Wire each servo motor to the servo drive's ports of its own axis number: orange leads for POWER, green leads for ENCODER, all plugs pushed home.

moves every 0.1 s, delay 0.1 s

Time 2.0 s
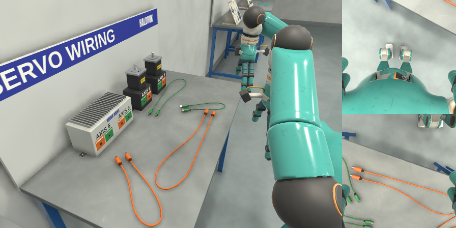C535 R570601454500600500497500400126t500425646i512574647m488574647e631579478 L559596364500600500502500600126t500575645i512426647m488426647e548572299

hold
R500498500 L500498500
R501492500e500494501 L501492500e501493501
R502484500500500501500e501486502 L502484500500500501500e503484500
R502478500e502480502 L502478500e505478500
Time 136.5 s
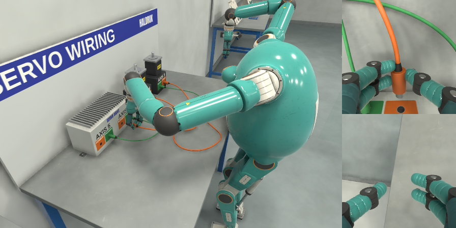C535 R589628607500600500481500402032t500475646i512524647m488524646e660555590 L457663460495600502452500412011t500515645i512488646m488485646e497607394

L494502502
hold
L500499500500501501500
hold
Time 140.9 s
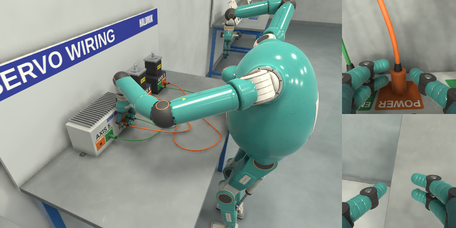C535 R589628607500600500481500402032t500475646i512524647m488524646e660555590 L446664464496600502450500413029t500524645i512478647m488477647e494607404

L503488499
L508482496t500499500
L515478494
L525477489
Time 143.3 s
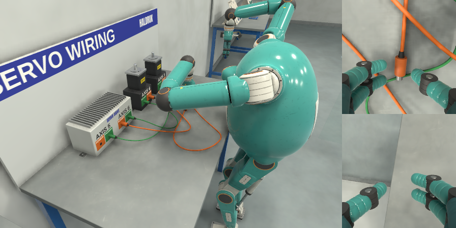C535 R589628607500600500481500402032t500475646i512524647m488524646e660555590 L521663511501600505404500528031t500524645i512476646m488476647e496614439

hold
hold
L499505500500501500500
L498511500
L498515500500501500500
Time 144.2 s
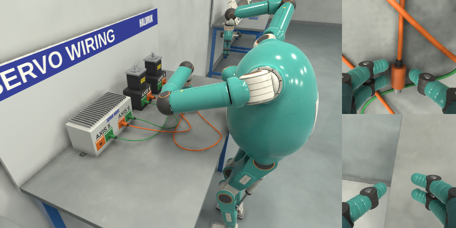C535 R589628607500600500481500402032t500475646i512524647m488524646e660555590 L520671511502600505405500531024t500521645i512480646m488480647e497617437

Lt500495500i500505500m500506500
Lt500495500m500506500
Lt500500499i500505500m500501499
Lt500501500i500505500m500500499
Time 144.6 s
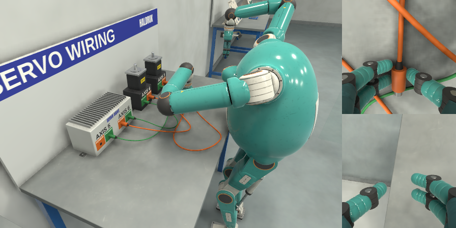C535 R589628607500600500481500402032t500475646i512524647m488524646e660555590 L520672511502600505405500531016t500517646i512484647m488484648e497618437

Lt500494498i500503499m500506498
Lt500484494i500507497m500512496
Lt500477490i500513494m500518493
Lt500477489i500515493m500519492
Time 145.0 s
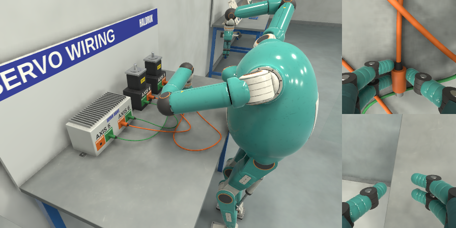C535 R589628607500600500481500402032t500475646i512524647m488524646e660555590 L520672511502600505405500531013t500516645i512486646m488485647e497618437

Lt500484493i500510496m500516494
L500499500t500486494m500514495
hold
L500497500
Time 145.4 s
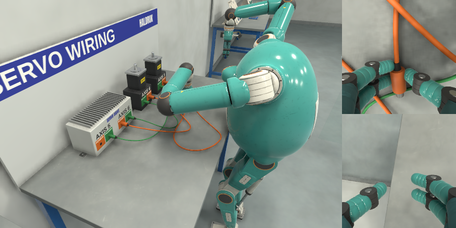C535 R589628607500600500481500402032t500475646i512524647m488524646e660555590 L520672511502600505405500531012t500514645i512487645m488485647e497618437

L500494500
L500487500
L500480500
L500477500
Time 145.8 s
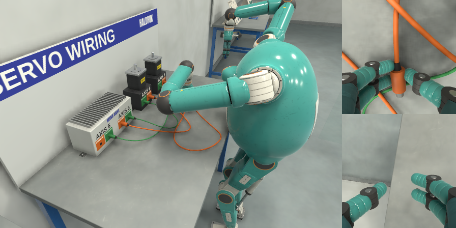C535 R589628607500600500481500402032t500475646i512524647m488524646e660555590 L520668511502600505405500531012t500515645i512486646m488485647e496617438

L500478500
L500486500
hold
hold
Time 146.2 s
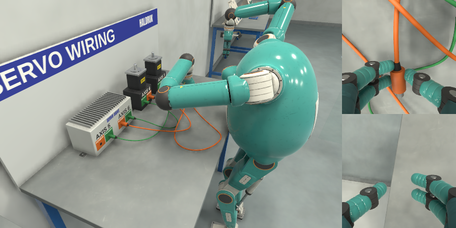C535 R589628607500600500481500402032t500475646i512524647m488524646e660555590 L520661511502600505405500531012t500515645i512486646m488485647e495612438

hold
hold
L504498495499498499500
L510495488497496497500
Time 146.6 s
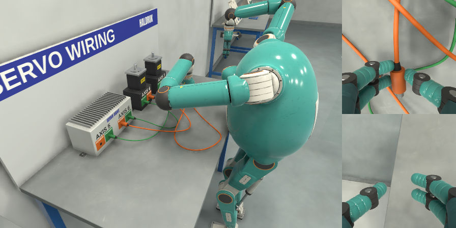C535 R589628607500600500481500402032t500475646i512524647m488524646e660555590 L520661511502600505405500531012t500515645i512486646m488485647e495612438

L518492478495493495500
L524490470493491493500e496491487
L523488461491489491500e493484479
L519487455491487490500t500483493i500511496m500516494e494488470
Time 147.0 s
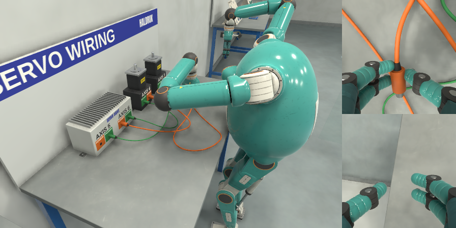C535 R589628607500600500481500402032t500475646i512524647m488524646e660555590 L528657500510599497402510519012t500515645i512486646m488484647e494611435

L510489450491485490500t500481491i500513495m500518493
L500489447491484491500t500479490i500515494m500520492
L491490446492484493500
L484492448494485495500
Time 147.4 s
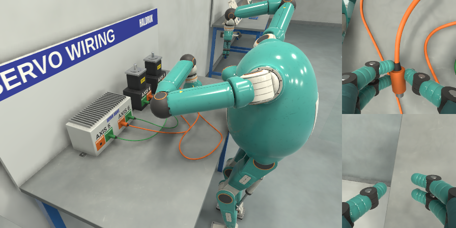C535 R589628607500600500481500402032t500475646i512524647m488524646e660555590 L531652478524596489403524495012t500514645i512487646m488485647e492607418

L476494453496484499500
L469495456497484503500t500482491i500512495m500518493
L463495459498484505500t500486494i500509497m500514495
L459496461499484507500
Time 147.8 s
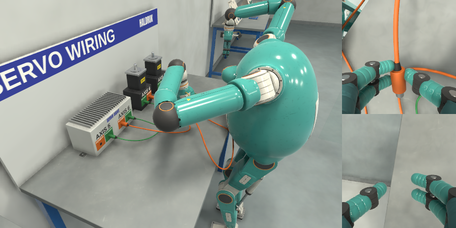C535 R589628607500600500481500402032t500475646i512524647m488524646e660555590 L519649457526596490407522470012t500514645i512487646m488485647e497601392

L457496463498484508500
L456497464498484508500i500510496
L455498467499484507500
L453498470500485507500
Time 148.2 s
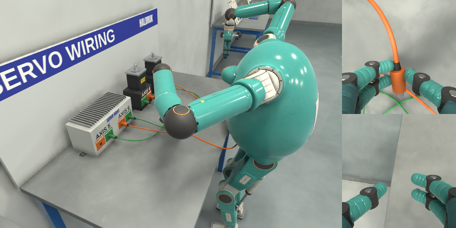C535 R589628607500600500481500402032t500475646i512524647m488524646e660555590 L500648442517598494416512448012t500514645i512486646m488485647e506593374

L450499473501487507500
L449500474502487507500t500484493i500511496m500516494
L449501476502487508500
L449501476502488508500t500482492i500513495m500517493
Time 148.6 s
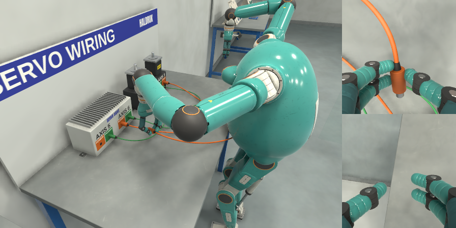C535 R589628607500600500481500402032t500475646i512524647m488524646e660555590 L477648430509600499428506431012t500514645i512486646m488485647e511589367

L450502477502488507500t500480490i500514494m500519492
L452503480501488507500t500479490i500515494m500520492
L457509487501490506500
L464516494500492504500
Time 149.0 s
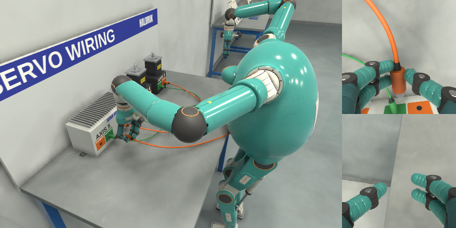C535 R589628607500600500481500402032t500475646i512524647m488524646e660555590 L456649421499600502441501419012t500514645i512486646m488485647e511590367

L471523501500495503500
L476526507500496502500
L479525509
L482519509500498500500
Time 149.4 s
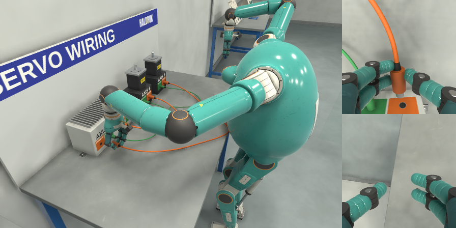C535 R589628607500600500481500402032t500475646i512524647m488524646e660555590 L443659422496600503447500415011t500514645i512487646m488485647e506597374

L486512506t500482492i500513495m500518493
L490506505t500485494i500510496m500515495
L495502502
Lm500515494
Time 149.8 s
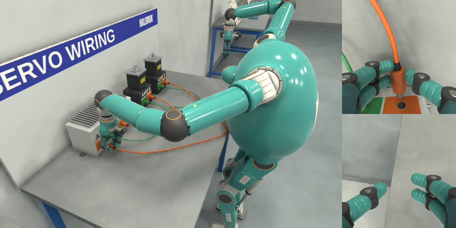C535 R589628607500600500481500402032t500475646i512524647m488524646e660555590 L438664425496600502448500414012t500515645i512486646m488485647e502602381

L500500500500500501500
hold
hold
L498500501500501500500
